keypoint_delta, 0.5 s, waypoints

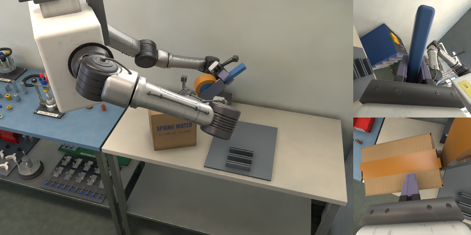R -9 928 1148, -11 73 67, 99 0 16, 0. L 201 849 1227, 35 -16 -92, -60 -80 -9, 22. Base. Camera 2039, -2 66 75, 100 3 0

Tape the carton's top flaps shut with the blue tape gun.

R499507500496502498505502499 L469488495500510500480469497 B500500500
